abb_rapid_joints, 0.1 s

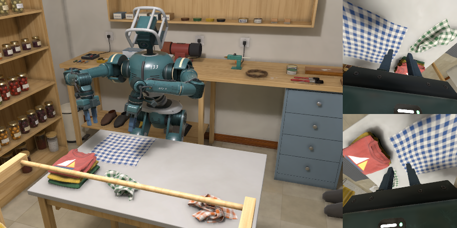R joints 93 25 -79 76 90 -90 -30, 569 -95 988, 14 17 -97, -98 17 -11, 33. L joints 92 28 -78 78 89 -91 -30, 567 117 986, 15 -16 -98, 97 19 12, 35. Torso joints 327. Base. Camera 1781 742 1661, -86 -30 -41, -32 95 -2
T_ROB_R: MoveAbsJ [93.4,25.3,-78.9,75.7,89.8,-89.9,-30.1], vmax, fine, tool0;
T_ROB_R: g_MoveTo 32.7;
T_ROB_L: MoveAbsJ [92.5,28.3,-77.8,77.8,88.7,-91.1,-29.8], vmax, fine, tool0;
T_ROB_L: g_MoveTo 35.1;
Set_torso [327.5];
Set_base [0.0,0.0,0.0];

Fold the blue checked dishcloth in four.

T_ROB_R: MoveAbsJ [90.4,25.3,-79.5,72.6,90.4,-90.3,-38.3], vmax, fine, tool0;
T_ROB_L: MoveAbsJ [89.5,27.9,-78.4,73.9,89.6,-91.6,-38.8], vmax, fine, tool0;
T_ROB_L: g_MoveTo 32.1;
Set_base [0.1,-0.1,0.0];
